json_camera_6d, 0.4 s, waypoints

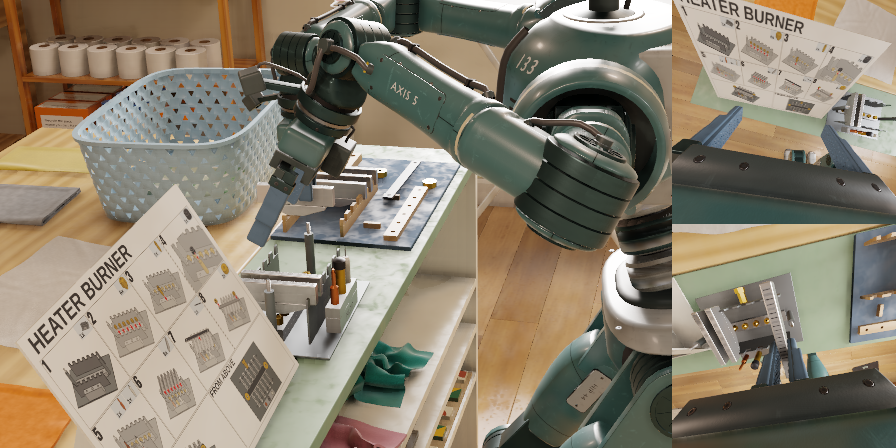R -42 -50 1674, 5 91 40, 27 -40 88, 11. L -66 -14 1238, -41 79 46, 25 -39 89, 110. Base. Camera 792, -5 -92 -40
{"right": {"position": [-0.042, -0.050, 1.674], "rotation": [-0.962, -0.062, 0.265, 0.268, -0.400, 0.877], "gripper": 0.011}, "left": {"position": [-0.066, -0.014, 1.238], "rotation": [-0.878, -0.477, 0.036, 0.249, -0.393, 0.885], "gripper": 0.110}, "base": [0.000, 0.000, 0.000]}

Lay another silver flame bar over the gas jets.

{"right": {"position": [-0.053, 0.016, 1.609], "rotation": [-0.965, -0.063, 0.253, 0.256, -0.398, 0.881], "gripper": 0.000}, "left": {"position": [-0.066, -0.014, 1.239], "rotation": [-0.878, -0.477, 0.036, 0.250, -0.394, 0.885], "gripper": 0.110}, "base": [0.000, 0.000, 0.000]}
